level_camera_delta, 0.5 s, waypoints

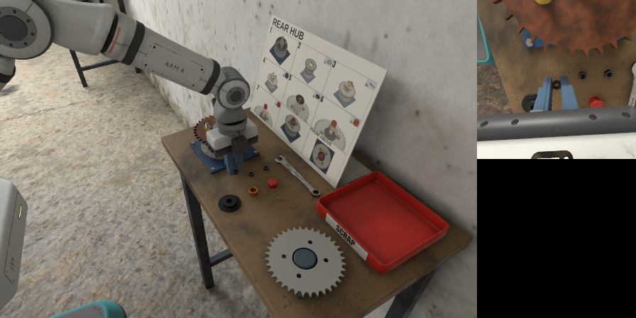R -35 562 626, -1 100 0, 87 0 48, 12. Base. Camera 605, -3 65 76, 100 4 0

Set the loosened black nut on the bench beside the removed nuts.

R500529499499500500515 B500500500
